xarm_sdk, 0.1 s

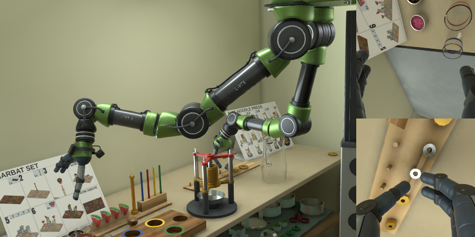R 538 -401 73, 0 0 -100, -98 -20 0, 14, tips 0 -16 146, 12 15 147, -12 15 146. L 728 505 276, 47 14 -87, -80 49 -35, 126, tips 0 75 145, 12 -74 147, -12 -74 147. Base. Camera -213 1584 744, 44 -88 -20, -90 -43 -5
right.set_servo_cartesian([537.7, -400.5, 72.7, 179.9, -0.1, -78.4])
right.set_gripper_position(96)
right.move_thumb(0.0, -16.3, 145.7)
right.move_index(11.5, 15.2, 146.5)
right.move_middle(-11.5, 15.0, 146.3)
left.set_servo_cartesian([727.9, 505.3, 275.7, -158.1, 20.0, -113.7])
left.set_gripper_position(850)
left.move_thumb(0.0, 75.2, 145.4)
left.move_index(11.5, -74.1, 146.5)
left.move_middle(-11.5, -74.1, 146.5)
base.move(0.0, 0.0, 0.0)

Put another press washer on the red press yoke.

right.set_servo_cartesian([538.7, -400.7, 48.1, 179.9, -0.1, -78.4])
right.set_gripper_position(94)
right.move_thumb(0.0, -16.4, 145.7)
right.move_index(11.5, 14.6, 146.5)
right.move_middle(-11.5, 14.7, 146.6)
left.set_servo_cartesian([728.0, 505.1, 275.6, -158.2, 20.0, -113.7])
